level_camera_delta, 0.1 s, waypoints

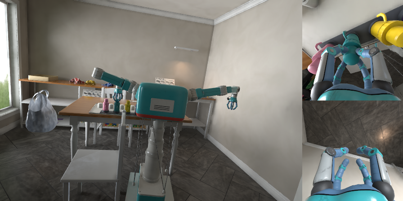R 921 316 1715, -1 100 -1, 31 1 95, 31, tips 0 -22 123, 22 0 123, 0 22 123, -22 0 123. L -315 358 1678, 0 100 1, 87 0 50, 31, tips 0 19 121, 23 0 121, 0 -26 122, -21 0 122. Base. Camera 509, 2 19 98, 99 -12 0

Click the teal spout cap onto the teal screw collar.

R500500500501500500499m500499500r502500500 L499506500500507500486t500472481i461498470m500541471r540498469 B500500500
